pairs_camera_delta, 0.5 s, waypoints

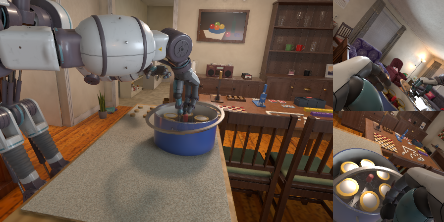R 66 -9 733, -6 95 31, 64 -21 74, 22, tips 21 35 153, 33 81 154, 9 75 154. L -61 -213 1195, -17 54 -83, -97 5 24, 84, tips 22 -6 153, 34 -110 155, 9 -110 154. Base. Camera 442, 4 -95 -32

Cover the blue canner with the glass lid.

R: position x=+20 y=-47 z=+127 rotation rx=+0.7 ry=-0.1 rz=+0.0 grip=-15 thumb thumb_x=+3 thumb_y=+29 thumb_z=-9 index index_x=-2 index_y=-12 index_z=-4 middle middle_x=-1 middle_y=-12 middle_z=-5 | L: position x=-1 y=+0 z=+1 grip=-1 thumb thumb_x=+0 thumb_y=+0 thumb_z=+0 index index_x=+0 index_y=+0 index_z=+0 middle middle_x=+0 middle_y=+0 middle_z=+0 | base forward=+0 left=+0 turn_left=+0.0
